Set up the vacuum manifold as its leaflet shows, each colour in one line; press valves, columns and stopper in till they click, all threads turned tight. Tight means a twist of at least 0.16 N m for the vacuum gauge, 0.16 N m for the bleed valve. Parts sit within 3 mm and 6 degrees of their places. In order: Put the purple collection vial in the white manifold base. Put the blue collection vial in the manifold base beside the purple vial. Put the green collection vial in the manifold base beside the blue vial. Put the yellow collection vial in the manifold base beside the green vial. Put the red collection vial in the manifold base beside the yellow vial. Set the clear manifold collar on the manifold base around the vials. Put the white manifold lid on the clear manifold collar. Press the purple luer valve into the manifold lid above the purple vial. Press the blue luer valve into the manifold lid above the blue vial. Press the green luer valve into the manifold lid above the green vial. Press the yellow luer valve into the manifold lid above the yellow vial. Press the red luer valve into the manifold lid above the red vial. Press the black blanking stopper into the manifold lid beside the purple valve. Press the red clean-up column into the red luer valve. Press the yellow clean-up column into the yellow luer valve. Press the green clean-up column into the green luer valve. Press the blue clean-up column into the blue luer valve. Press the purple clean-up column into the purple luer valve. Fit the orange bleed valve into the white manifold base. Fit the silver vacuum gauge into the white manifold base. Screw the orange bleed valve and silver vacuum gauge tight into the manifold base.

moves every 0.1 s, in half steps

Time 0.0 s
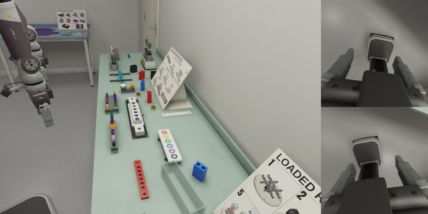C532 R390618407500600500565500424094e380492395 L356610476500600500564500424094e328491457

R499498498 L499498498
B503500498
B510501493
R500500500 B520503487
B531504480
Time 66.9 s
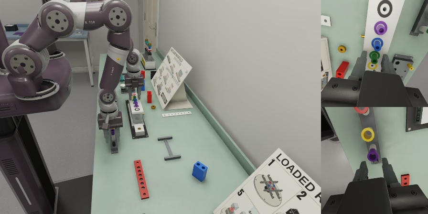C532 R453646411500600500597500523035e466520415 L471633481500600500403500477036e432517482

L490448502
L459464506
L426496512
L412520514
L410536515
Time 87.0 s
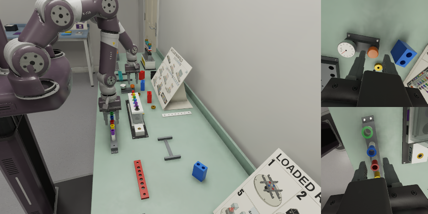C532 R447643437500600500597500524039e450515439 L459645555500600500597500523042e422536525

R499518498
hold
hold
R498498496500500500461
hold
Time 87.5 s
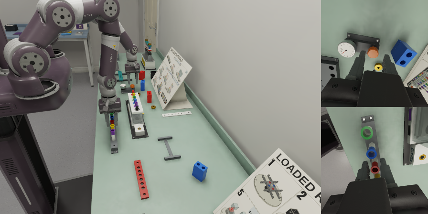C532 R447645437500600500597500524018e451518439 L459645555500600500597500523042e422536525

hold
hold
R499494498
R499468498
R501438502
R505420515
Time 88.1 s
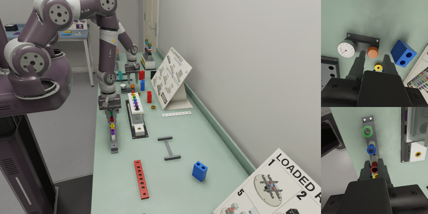C532 R448638437500600500597500524017e449511437 L459645555500600500597500523042e422536525

R510416535
R518426560
R525446579
R530462590500500500500
R530470594
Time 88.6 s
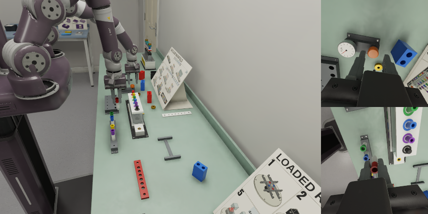C532 R453621454500600500597500523017e438498437 L459645555500600500597500523042e422536525

R531474596
R529476592
R529476592
R532478593
R531482591
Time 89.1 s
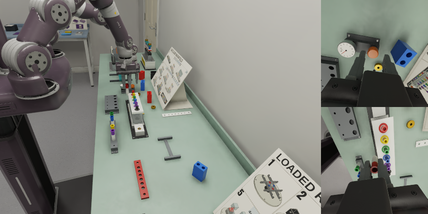C532 R461615481500600499597500524017e437502446 L459645555500600500597500523042e422536525

R528488586
R520502563
R513514538
R505512515
hold
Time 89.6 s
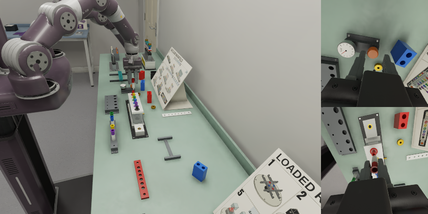C532 R466616497500600500597500524017e438511452 L459645555500600500597500523042e422535525

hold
hold
R497502497
R495506498499500498500
R494510496
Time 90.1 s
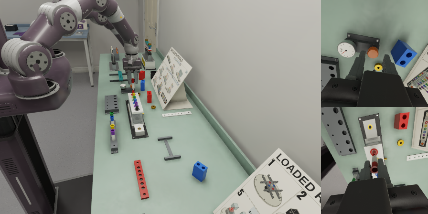C532 R465617497500600500597500524017e438512453 L459645555500600500597500523042e422536525

R497512497
hold
R500502496
hold
hold
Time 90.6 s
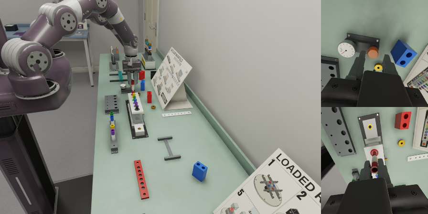C532 R465619496501600500597499524017e438513453 L459645555500600500597500523042e422535525

R499514498
R499530498
R499522498
R498522495
hold
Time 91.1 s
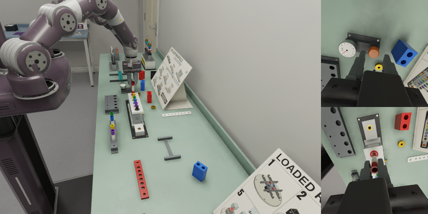C532 R465620497501600501597499524017e439514454 L459645555500600500597500523042e422536525

hold
R497510493
R497500493499500503522
R497498493
hold
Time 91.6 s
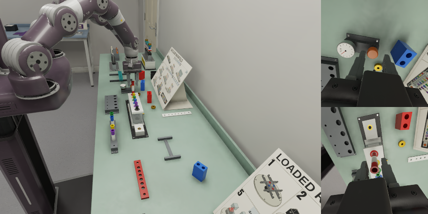C532 R465620496500600500597500523039e439514454 L459645555500600500597500523042e422536525

hold
R497490497
R498464496
R498442490
R488462455
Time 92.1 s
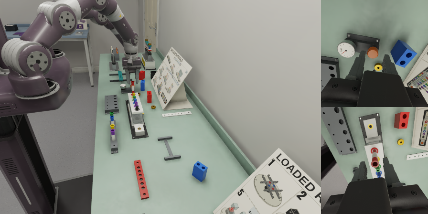C532 R465614496500600500597500524039e437509451 L459645555500600500597500523042e422535525

R478498418
R474522400
R475532397
R476536399
R475536402
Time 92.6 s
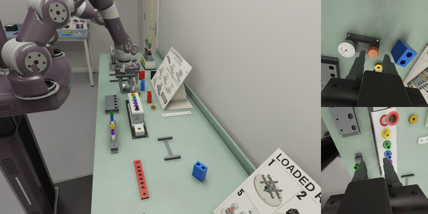C532 R459619471500600501597500523039e438501442 L459645555500600500597500523042e422536525

R474536400
R474536400
R474536400
R473536402
R476536403
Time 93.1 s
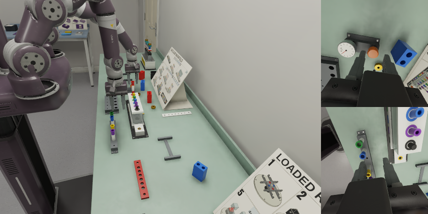C532 R453629444500600500597500523039e444503435 L459645555500600500597500523042e422536525

R478534409
R483530429
R488524455
R492514477
hold
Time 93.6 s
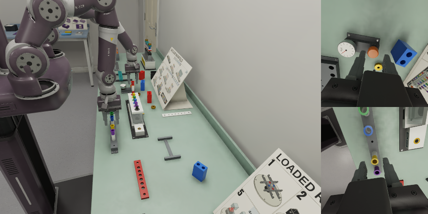C532 R449636428500600500597500523039e451509429 L459645555500600500597500523042e422536525

hold
hold
R499518498
R499536498
R499540498
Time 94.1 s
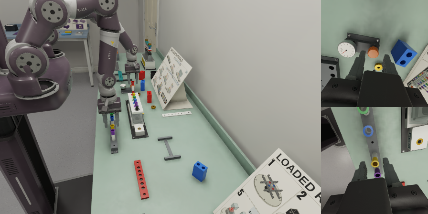C532 R449640428500600500597500523039e453513430 L459645555500600500597500523042e422536525

R500532500
R499518498
hold
R499498498
R499498498500500500460
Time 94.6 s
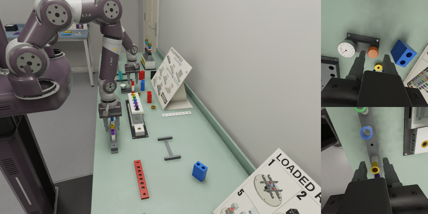C532 R449645428500600500597500523039e455518431 L459645555500600500597500523042e422536525

hold
hold
hold
R500492500
R500464500
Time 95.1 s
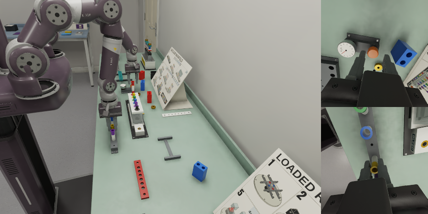C532 R449644428500600499597500523017e455517431 L459645555500600500597500523042e422536525

R502434508
R510430542
R522440576
R530450594
R532456600
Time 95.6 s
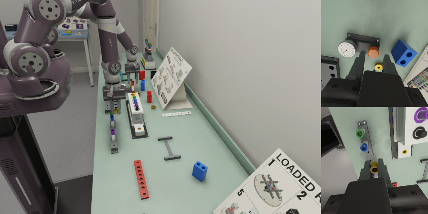C532 R454628442500600500597500523017e444502433 L459645555500600500597500523042e422536525

R531460602
R528462599
R531460600
R531462600502500499500
R530466599
